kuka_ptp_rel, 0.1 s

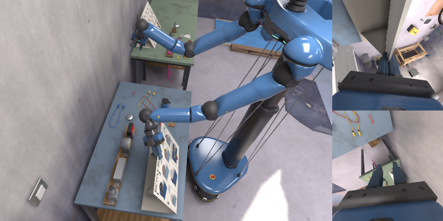R joints 12 47 73 -24 -108 94, 674 -427 413, 9 -41 -91, 89 -37 26, 29. L joints -5 42 47 -41 -106 64, 613 311 262, -24 66 -71, -84 23 50, 7. Torso joints 845. Base. Camera 725 835 1281, -14 -62 -77, -99 14 7

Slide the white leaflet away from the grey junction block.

R: PTP_REL {A1 0.00, A2 0.03, A3 -0.10, A4 0.01, A5 0.05, A6 0.02}
L: PTP_REL {A1 0.79, A2 -4.21, A3 7.47, A4 -1.35, A5 0.74, A6 -5.76}
L: GRIP(0.0)
